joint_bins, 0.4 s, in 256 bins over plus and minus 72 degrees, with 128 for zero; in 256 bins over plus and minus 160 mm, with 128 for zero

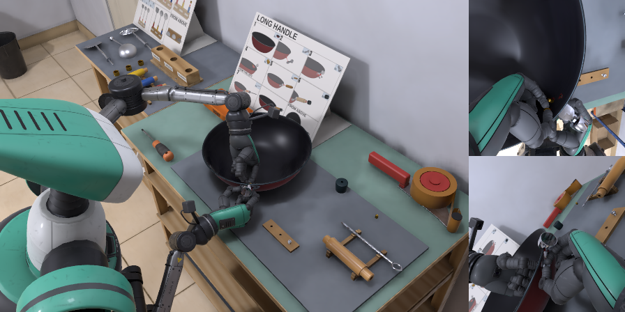R joints 20 5 -51 121 -47 -44 134, 499 128 85, 53 85 -3, 85 -53 -3, 0, tips 16 36 106, 19 55 108, 7 44 67, -10 41 60, -21 41 54. L joints 101 60 -80 100 118 -82 85, 497 132 87, -52 -77 -37, -41 -16 90, 0, tips 18 -36 106, 19 -55 108, 7 -44 63, -10 -41 57, -22 -41 52. Torso joints 109. Base. Camera 298 -659 952, 17 71 -68, 95 -30 -8

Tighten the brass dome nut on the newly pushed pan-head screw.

128 128 128 128 128 128 128 0 128 128 128 129 127 128 128 128 127 128 128 128 128 128 127 127 130 129 129 128 131 125 0 128 128 128 128 128 128 128 128 128 128 127 127 128 128 128 128 128 128 128
